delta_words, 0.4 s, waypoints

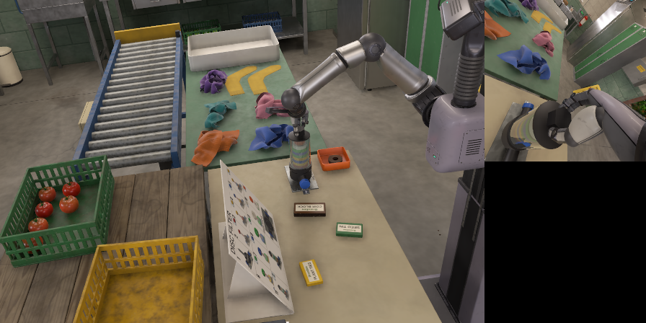R 115 880 1464, 0 100 0, 39 0 92, 33, tips 12 16 104, 20 62 105, 5 62 105, -8 36 47. Base. Camera 1093, -6 56 83, 99 10 0

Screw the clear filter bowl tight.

R near 1 cw 47 close 14t500501500i500500500m500500500r500500501 B500500500
